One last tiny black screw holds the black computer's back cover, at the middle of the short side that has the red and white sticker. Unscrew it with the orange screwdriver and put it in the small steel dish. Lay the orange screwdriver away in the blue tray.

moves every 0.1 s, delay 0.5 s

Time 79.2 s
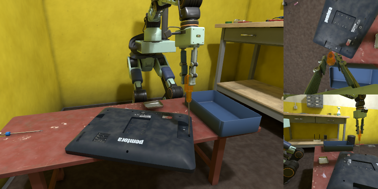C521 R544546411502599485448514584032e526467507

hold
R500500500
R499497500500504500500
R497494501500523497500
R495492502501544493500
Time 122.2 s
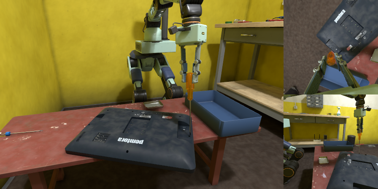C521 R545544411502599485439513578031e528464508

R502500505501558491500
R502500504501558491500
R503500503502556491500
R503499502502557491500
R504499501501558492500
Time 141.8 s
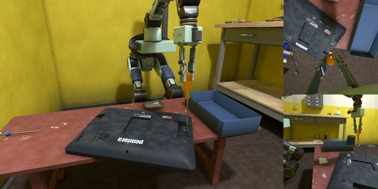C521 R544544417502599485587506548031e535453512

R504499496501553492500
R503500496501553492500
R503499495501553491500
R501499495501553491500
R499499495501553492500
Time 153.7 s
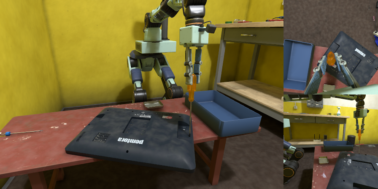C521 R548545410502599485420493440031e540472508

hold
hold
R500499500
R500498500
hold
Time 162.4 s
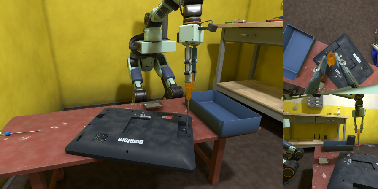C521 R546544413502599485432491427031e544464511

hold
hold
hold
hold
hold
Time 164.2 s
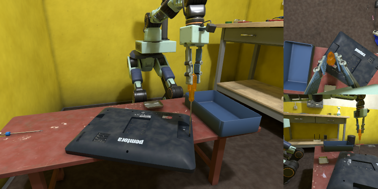C521 R548544409502599485419493442031e539474507

hold
hold
R500502501500499500500
R500502501500497501500
R501503501500490502500
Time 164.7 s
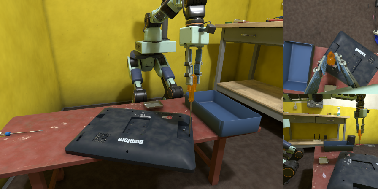C521 R548545410502599485419493442031e540473508

R501503502500481503500
R502503503500465505500
R503503505499452508500
R502503506499447508500
R501504507500445509500
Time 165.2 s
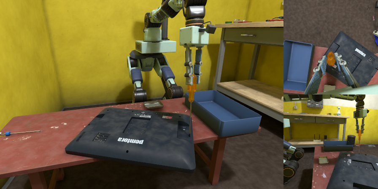C521 R548545410502599485420492440031e541472508

R499503507500443509500
R498504507500445509500
R497503506500445509500
R496503506500445509500e498493500
R495503505500444509500e496494500
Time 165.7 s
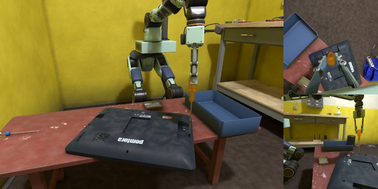C521 R549545412502599484478485404031e544467510

R494503504500445509500e494496498
R493503502500446509500
R493503501500445509500
R493502500500445509500
R493502498500445509500
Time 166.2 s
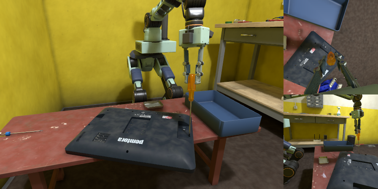C521 R549546415502599484576488436031e545459512

R494502497499445509500
R495502496499445509500
R496502495499445509500
R497502494499444509500
R499502494499445508500
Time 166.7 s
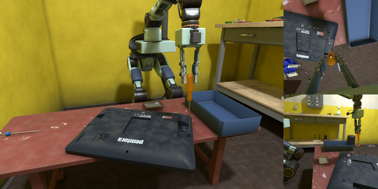C521 R546546416503599485594503534031e540456512

R501502494499445508500
R502502495499446508500
R503502495499445509500
R503502496499444509500
R503502497500448508500
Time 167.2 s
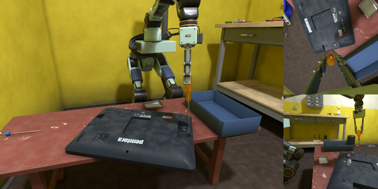C521 R543546413502599485515515598031e534459510

R501502499500468505500
hold
R499503500
hold
hold
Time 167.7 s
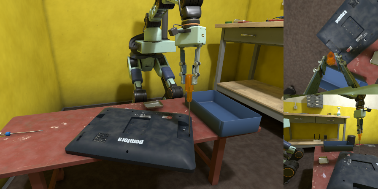C521 R545545411502599484421511560031e532465508

R499500500
R499497499501504500500
R497495501501523497500
R497495503501543493500
R496496504500552492500
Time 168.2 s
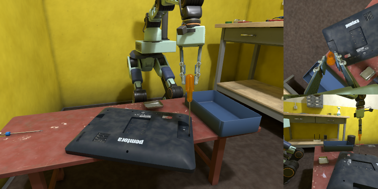C521 R545545410502599485407508535031e532467507

R496500506501553492500e505483504
R497500507501554492500e507484505
R497500507501553492500e506486505
R499500507501553492500e507488505
R500500507502553492500e507491505
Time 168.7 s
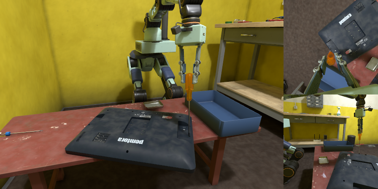C521 R544544411502599485425511565031e531466508

R501500507502553492500e509492506
R502501506501554492500
R504500505501554492500
R504499505501553492500
R504500503501552492500
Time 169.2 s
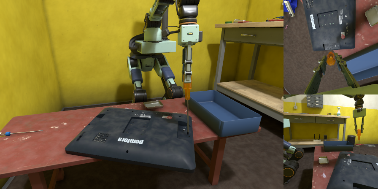C521 R543544414502599485518515597031e535457511

R504500502501553491500
R505500500501554491500
R505499499501553492500
R505500497501553492500
R504499496501553492500
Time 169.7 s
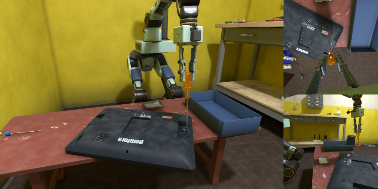C521 R544544417502599485594504535031e540454513

R503499495501554491500
R503499495501554491500
R501499495501553492500
R500499495501554492500
R499499494501554492500
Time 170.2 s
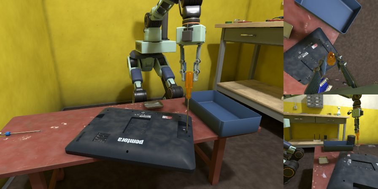C521 R547544417502599485578489439031e545456513

R497500495501553492500
R496500496501554492500
R496499496500550492500
R498499497500531495500
R500499499500510499500
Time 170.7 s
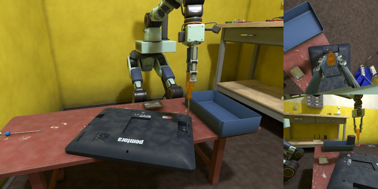C521 R548544414502599485486486402031e545462512

hold
R500500501500500500500
hold
hold
hold
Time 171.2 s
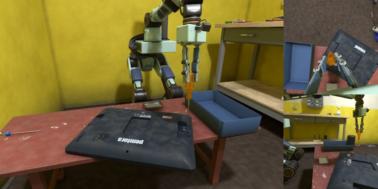C521 R546543412503599485415494448031e544466510

hold
hold
hold
hold
R503501494500499500500
R506502490500497500500
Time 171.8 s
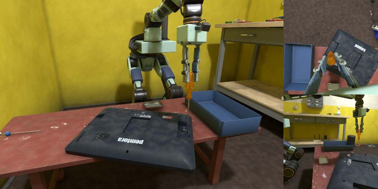C521 R546543412502599485414494450031e544465510

R504503493500494501500
R502501497500494501500
R501500499500496500500
hold
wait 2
R499501500
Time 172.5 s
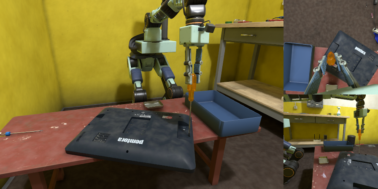C521 R548544410502599485417493444031e540473508

R499502501
R500502500
R500502500
hold
hold
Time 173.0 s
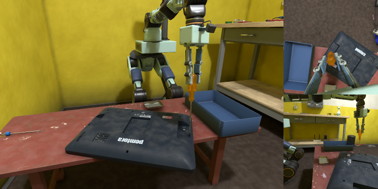C521 R548544409502599485419493442031e539475507

hold
R500502501
R501503502500497501500
R502503502500490502500
R502503502500481503500
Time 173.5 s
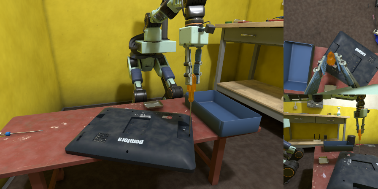C521 R548545410503599485419494442031e539474507

R502503503500465505500
R503503505499451508500e510491503
R503504506499445509500e512489505
R502504506499444509500
R499504506500445509500
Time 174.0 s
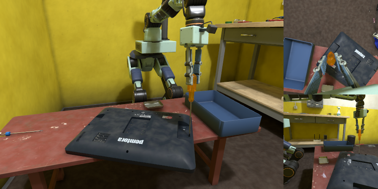C521 R548545410502599485425491434031e541472508

R498504507500445509500
R497504507500443509500
R497504506500444509500
R496503505500445509500
R495503504500445509500
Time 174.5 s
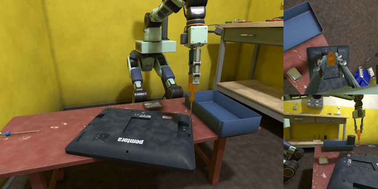C521 R549545412502599484510484402031e545466510

R494503503500444509500
R493503502500444509500e493499498
R493503500500445509500e493502498
R494503499499445509500
R494502497499445509500
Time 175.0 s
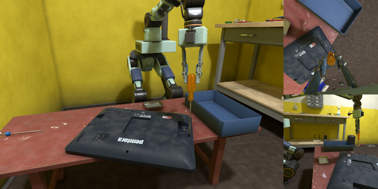C521 R548546415502599484592491461031e545459512

R495502496499445509500
R496502495499444509500
R498502495499444509500
R500502494499445509500
R500502495499445508500
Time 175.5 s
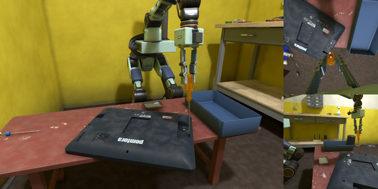C521 R545546415503599485579507561031e540457512

R501502495499444508500
R503502496499444508500
R504502497499444509500
R504502497499448508500
R502502498500468505500
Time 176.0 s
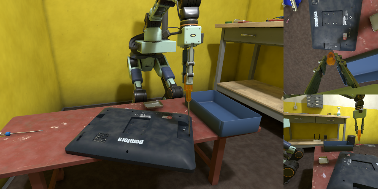C521 R544545412502599485484515598031e535461510

R500503500500490501500
hold
hold
R500500499
R499497499501504500500
